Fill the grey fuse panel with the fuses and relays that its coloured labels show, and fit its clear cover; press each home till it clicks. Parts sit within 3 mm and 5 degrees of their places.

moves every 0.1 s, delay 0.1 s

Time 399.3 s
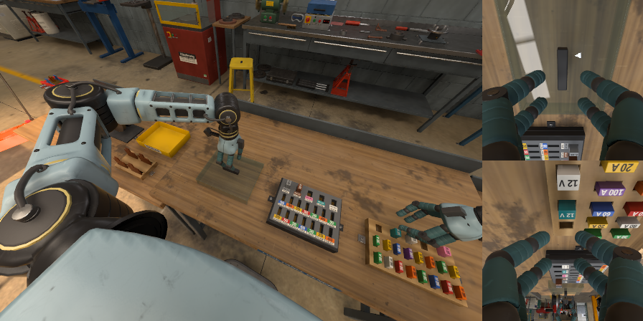C553 R629628280458589520459500409027t519478631i519522631m481522631r481478631e623559200 L492624339500600500542500591038t519527631i519473631m481473631r481527631e418557321

R558503469
R548508474e501502514
R533513482
R518513490
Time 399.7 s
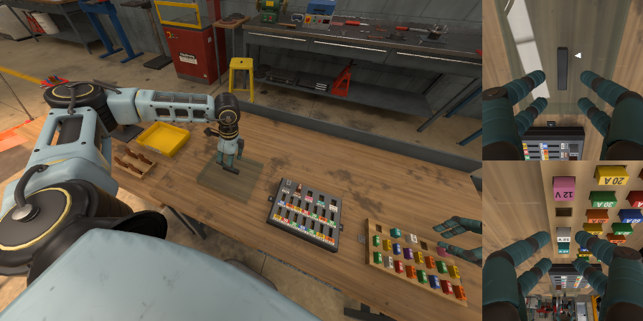C553 R648630270458588519459500409027t519478631i519522631m481522631r481478631e623560204 L492624339500600500542500591038t519527631i519473631m481473631r481527631e418557321

R507508496
hold
R499500499
hold
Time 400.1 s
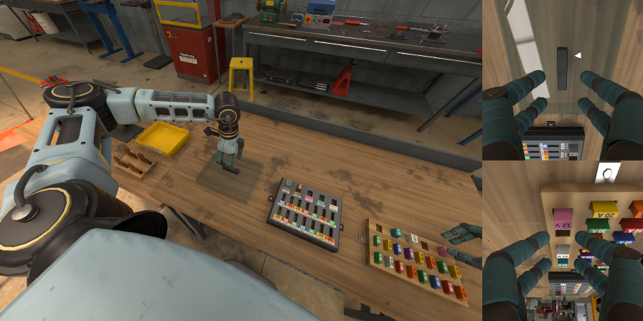C553 R651633268458589519459500409027t519478631i519522631m481522631r481478631e623561205 L492624339500600500542500591038t519527631i519473631m481473631r481527631e418557321

hold
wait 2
R498499500
hold
R498499500
